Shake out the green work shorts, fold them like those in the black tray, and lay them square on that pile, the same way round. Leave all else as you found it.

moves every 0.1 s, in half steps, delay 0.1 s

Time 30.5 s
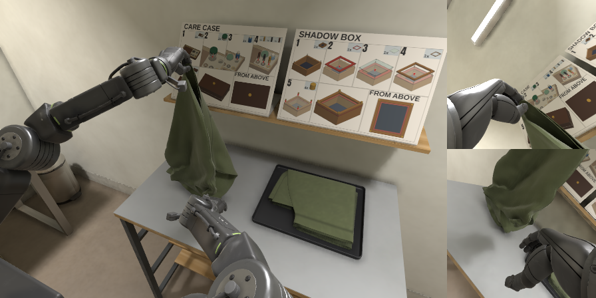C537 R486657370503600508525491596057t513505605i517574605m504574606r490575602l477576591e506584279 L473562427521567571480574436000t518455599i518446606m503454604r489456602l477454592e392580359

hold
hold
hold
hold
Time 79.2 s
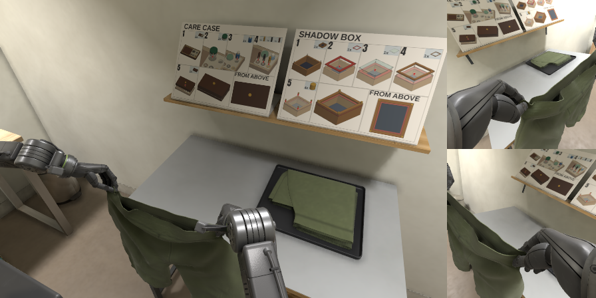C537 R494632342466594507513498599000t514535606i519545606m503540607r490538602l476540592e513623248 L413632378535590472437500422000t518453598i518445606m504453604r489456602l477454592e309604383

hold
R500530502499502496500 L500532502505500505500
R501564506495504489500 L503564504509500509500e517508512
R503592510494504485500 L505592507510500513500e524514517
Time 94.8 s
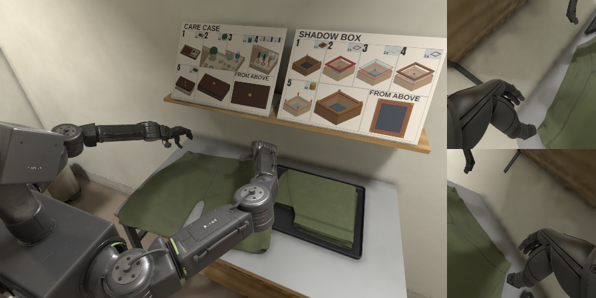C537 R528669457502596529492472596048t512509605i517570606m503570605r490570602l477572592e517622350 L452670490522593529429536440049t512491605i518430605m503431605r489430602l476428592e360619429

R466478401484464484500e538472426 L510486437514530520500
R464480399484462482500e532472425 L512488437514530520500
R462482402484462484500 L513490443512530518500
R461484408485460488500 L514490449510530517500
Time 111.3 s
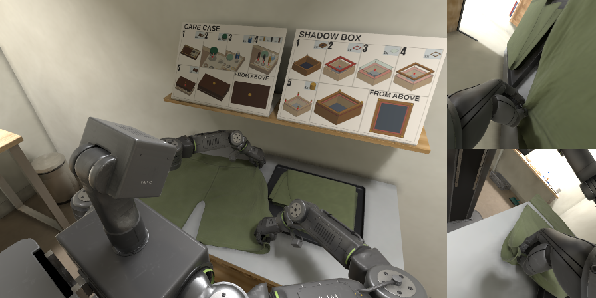C537 R530691371500600500405500530000t512543600i519549605m505551605r489546603l476546592e573627299 L534691470511596526403505524000t513462602i518449605m504451605r489456603l477455592e448635425

R496456499 L494474497510500497500
R492448501500504500500m499486494 L491466495511500495500t506467476i499524488e470468516
R490444501 L491464493511500493500t505473484i499520492m500510496
R490444503498504500500e500474500 L489468495511500493500t503480490i499516494m500508497
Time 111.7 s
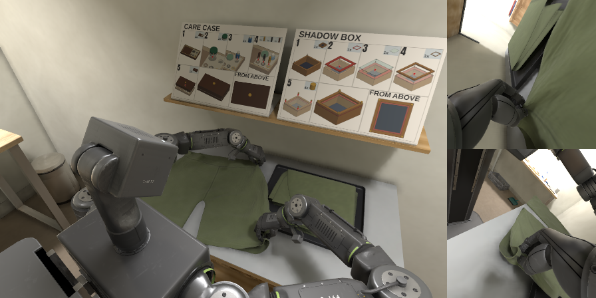C537 R529684372500600500405500532000t511544599i519549605m502551605r489545603l476546592e573625297 L533687470513594531403505525000t512462602i516449605m504451605r489456603l477455592e442631428

R488444502500504500500m502486493r500499500l500499500e497470506 L488470497511500495500t503484493i501514495m500506497
R485442504500504500500i497476488 L486470496513500496500r500501500
R479440503500504500500 L484468496513500496500
R475436505500504500500m500485493 L480466495513500494500
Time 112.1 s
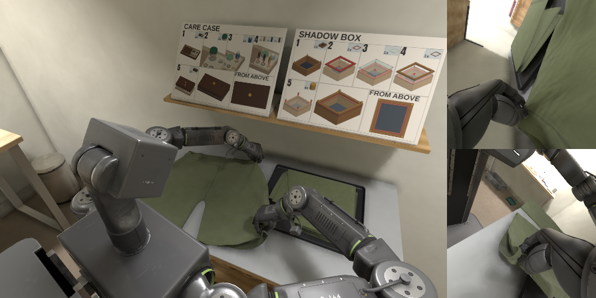C537 R527675372500600500406500534000t511544599i519549605m505551606r489545603l476546592e573620297 L532682470516591538403507525000t513463603i518449606m503451605r489456603l477455592e437626430

R467434508500504500500r500499499 L476466497513500494500i499514495
R463434509500504500500 L472468498513500494500
R456434511500504500500 L468470500515500494500
R452434512500506500500r500499500e491462525 L466470500515500494500e461464507
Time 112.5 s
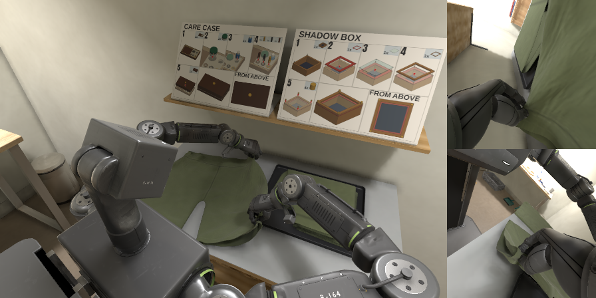C537 R522664374500600500407500536000t511544599i519549605m503551606r489544602l476546592e572615300 L528677470519587544404508526000t513463603i518450606m503451605r489457603l477455592e430620432

R448436514e490460531 L462470501515500494500e461460503
R444436515500504500500t508528479e488458535 L460470501513500494500
R437438516500504500500e485460538 L455472502513500494500
R433440516500504500500e481460542 L453474506511500495500t503479489i499516494m500508497e451482504
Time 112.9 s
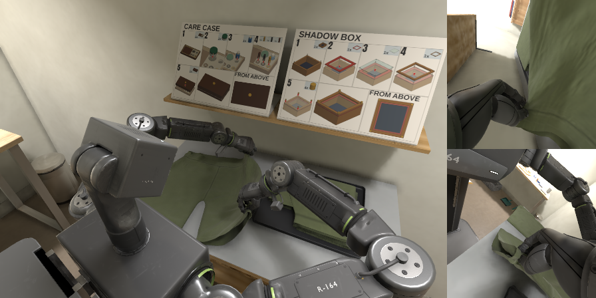C537 R513653377500600500408500539000t511545599i519549605m503551606r489544602l476546592e570608305 L522672471523583552404510526000t513463603i518450606m503451605r489457603l477455592e423613432

R427444517500504502500t508528478i497476487e478460546 L451476506511500495500t502483492i499514495m500507497e445496503
R425448519500504502500e476460547 L449478506511500495500
R425454519e471460551 L449478506511500495500l500501500
R423458518500504500500 L449480508510500497500
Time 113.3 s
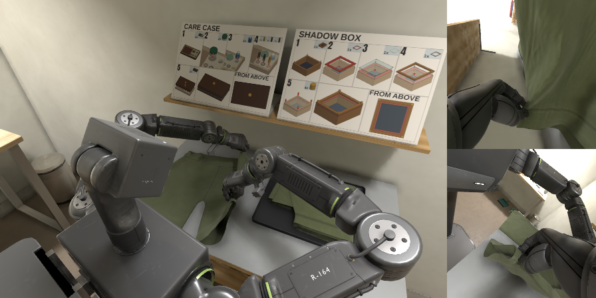C537 R501645380500600500409500541000t510545599i518549605m502551606r489544602l476546592e566601313 L513668473525579557404511527000t512463603i518450606m503451605r489457603l477455592e414612433

R423462518 L449484508508500497500
R423466518 L449486508506500497500
R425472519502502500500 L449488508506500497500
R427476517e462468548 L451490508506500499500
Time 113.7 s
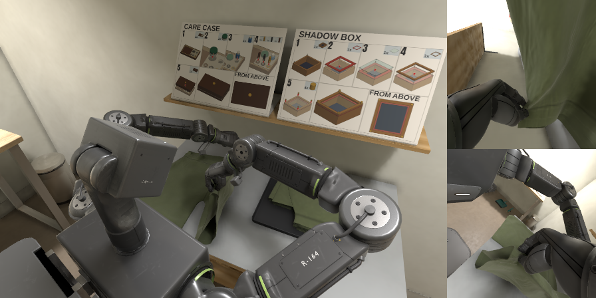C537 R488639384500600499409501542000t510545599i518549605m502551606r489544602l476546592e560594321 L505665475527575560405512528000t512463603i518450606m503451605r489457603l477456592e405612432

R430482515e460470545 L453492508504500499500e456510494
R433488516e460472543 L455494508e458518495
R436492514 L457496507
R438492514 L459496507502500500500
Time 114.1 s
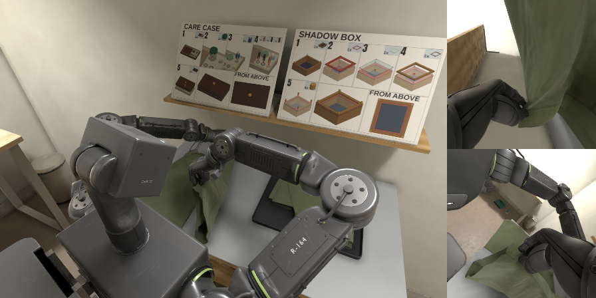C537 R477637387501600500409501542000t510545599i518549605m502551606r489544602l476546592e553589329 L497665477527574561405512528000t512463603i518450606m503451605r489457603l477456592e397614431

R442492513 L463494507
R444494511 L463494505
R448496512 L465496506
R450496512 L465498506
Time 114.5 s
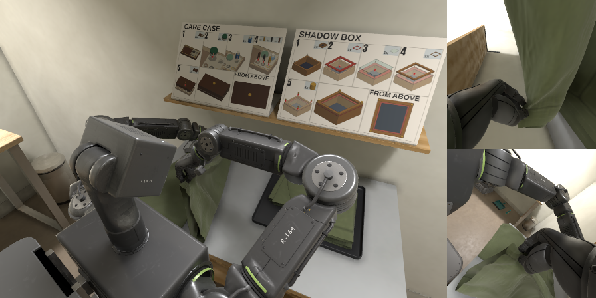C537 R467636390500600500410501543000t510545599i518549605m502551606r489544602l476546592e547587335 L491664478527574562405512528000t512463603i518450606m503451605r489457603l477456592e391615430

R450496512e460486527 L467498506
R452496510500502502500 L469498504502500500500
R467498504 L479498503
hold
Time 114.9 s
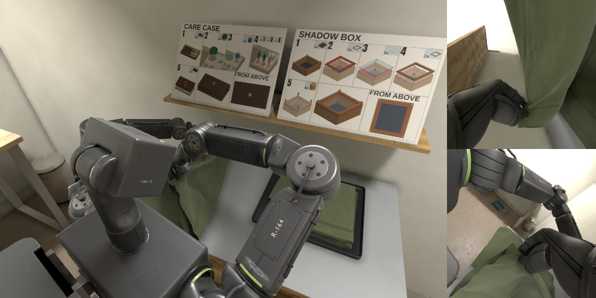C537 R459635392500600499410500543000t510545599i518549605m502551606r489544602l476546592e540584339 L486664480527573562405511528000t512463603i518450606m503451605r489457603l477456592e387616429

R496498498 L498498498
R500498498502500500500
hold
hold
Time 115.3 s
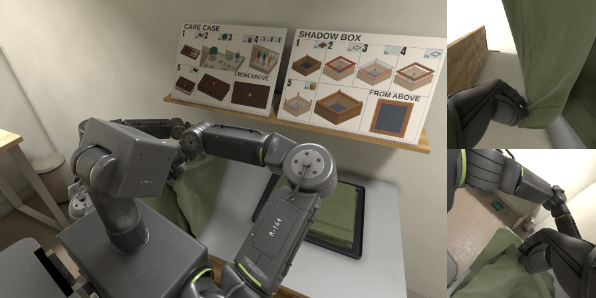C537 R459635392500600500410500543000t510545599i518549605m502551606r489544602l476546592e540584340 L486664480527573562405511528000t512463603i518450606m503451605r489457603l477456592e387617429

R501500496
R501500496
L502496496
hold
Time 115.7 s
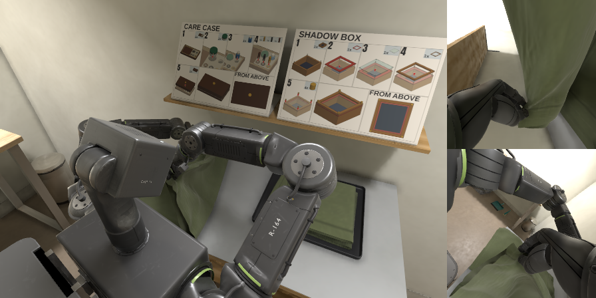C537 R459635392500600500410500543000t510545599i518549605m502551606r489544602l476546592e540584339 L486664480527573562405511528000t512463603i518450606m503451605r489457603l477456592e387617429

hold
L501498496
hold
hold
